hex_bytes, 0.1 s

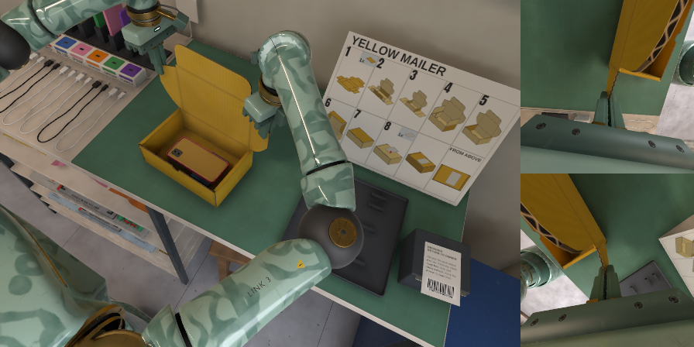R 50 565 468, -8 99 7, 78 1 63, 2. L -199 565 650, 8 99 -7, -55 -2 -83, 2. Base. Camera 747, 6 84 54, 100 -7 0

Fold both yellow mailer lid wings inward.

7FE7D08007D97FC8E0FEF800800800800800800FF9800800800
